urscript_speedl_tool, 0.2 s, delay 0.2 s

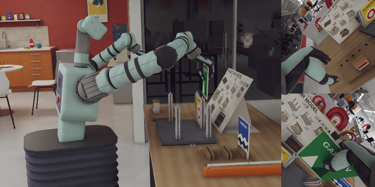R 290 271 1641, 0 100 0, 100 0 3, 0, tips 12 33 103, 18 46 104, 4 45 104. L 21 281 2124, 1 100 0, -100 1 -10, 44, tips 10 -11 104, 17 -68 106, 3 -68 105. Base. Camera 1413, -1 20 98, 100 3 0

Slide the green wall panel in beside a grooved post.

speedl(in_tool([-0.002, -0.001, 0.038, -0.09, -0.07, -0.13]), a=5) # right
rq_move(255) # right
set_thumb([0.000, 0.000, 0.000]) # right
set_index([0.000, 0.000, 0.000]) # right
set_middle([0.000, 0.000, 0.000]) # right
speedl(in_tool([0.000, 0.000, 0.000, 0.00, 0.00, 0.00]), a=5) # left
rq_move(116) # left
set_thumb([0.000, 0.000, 0.000]) # left
set_index([0.000, 0.000, 0.000]) # left
set_middle([0.000, 0.000, 0.000]) # left
set_base([0.000, 0.000, 0.00])
